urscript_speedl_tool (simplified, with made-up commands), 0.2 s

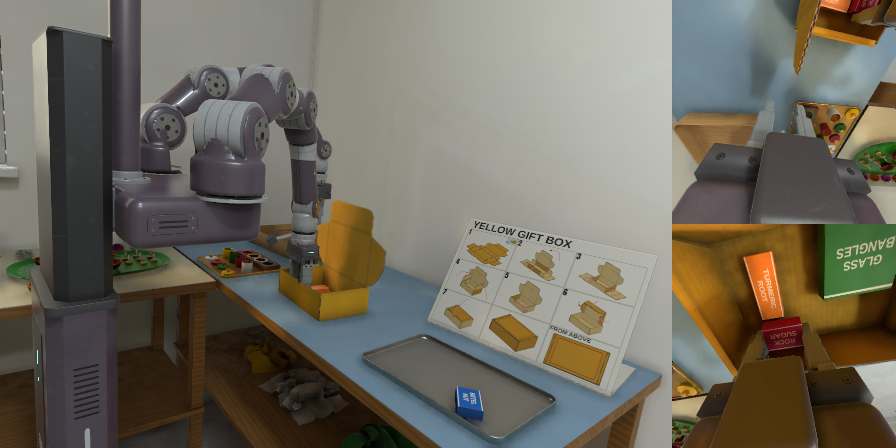R -67 397 1162, 0 100 0, 54 0 -84, 49. L -55 250 1371, -2 100 -1, -84 -2 -54, 29. Base. Camera 435, 2 18 98, 100 -9 0

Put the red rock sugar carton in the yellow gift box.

right: speedl(in_tool([0.000, 0.001, 0.058, 0.00, 0.00, 0.00]), a=5)
right: rq_move(127)
left: speedl(in_tool([0.000, 0.000, 0.000, 0.00, 0.00, 0.00]), a=5)
left: rq_move(177)
set_base([0.000, 0.000, 0.00])
